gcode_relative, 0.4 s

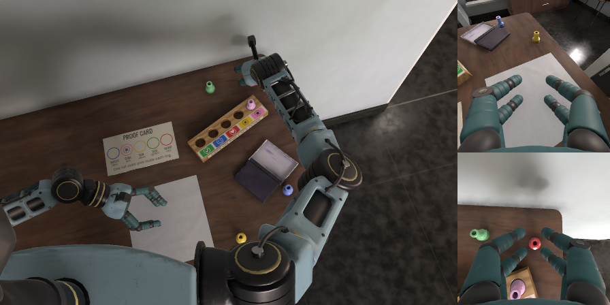R 662 -254 72, 55 16 -82, 27 -96 0, 23, tips 19 -20 131, 19 19 131, -19 19 131, -19 -19 131. L 261 11 80, -19 -74 -64, -97 25 0, 35, tips 18 26 131, 19 -26 131, -19 -26 131, -19 25 131. Base. Camera 62 -232 998, 36 5 -93, -3 -100 -7

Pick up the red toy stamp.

T1 G91 G1 X13.4 Y1.7 Z-27.9 A0.0 B0.0 C0.0 S27.4
T1 M100 (thumb) 0.0 -2.0 0.0
T1 M100 (index) 0.0 3.1 0.1
T1 M100 (middle) 0.0 3.6 0.1
T1 M100 (ring) 0.0 -3.3 0.0
T2 G91 G1 X0.0 Y0.0 Z0.0 A0.0 B0.0 C0.0 S35.6
